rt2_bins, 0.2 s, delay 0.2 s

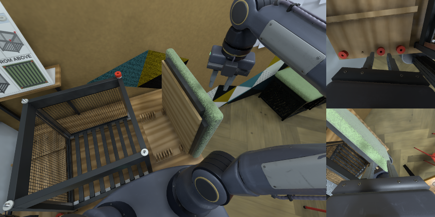R 289 -327 526, 3 0 -100, -64 -77 -2, 36. L 215 497 63, 0 0 -100, -19 -98 0, 36. Base. Camera 38 -27 881, 53 -22 -82, -38 -92 0

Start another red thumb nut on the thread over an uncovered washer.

0 128 128 128 128 128 128 172 128 128 128 128 128 129 171 128 128 128
